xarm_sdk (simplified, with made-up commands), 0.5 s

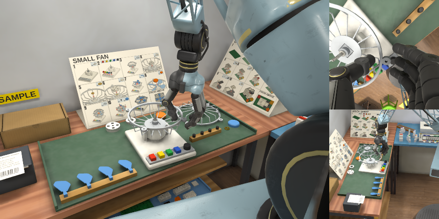R 662 -79 131, 3 3 -100, -60 -80 -5, 40, tips 0 -31 176, 30 25 178, 0 33 178, -30 25 178. Camera -49 235 566, 84 -29 -46, -32 -95 1
arm.set_servo_cartesian([662.3, -78.7, 131.3, -177.3, -0.4, -36.7])
arm.set_gripper_position(225)
arm.move_thumb(0.0, -31.0, 175.6)
arm.move_index(30.3, 25.1, 178.0)
arm.move_middle(0.0, 32.6, 178.1)
arm.move_ring(-30.3, 25.0, 178.2)

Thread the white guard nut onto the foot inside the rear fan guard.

arm.set_servo_cartesian([662.5, -78.5, 133.1, -177.3, -0.4, -36.7])
arm.set_gripper_position(183)
arm.move_thumb(0.0, -29.2, 175.4)
arm.move_index(30.3, 27.0, 178.3)
arm.move_middle(0.0, 27.0, 178.1)
arm.move_ring(-30.3, 27.2, 178.3)
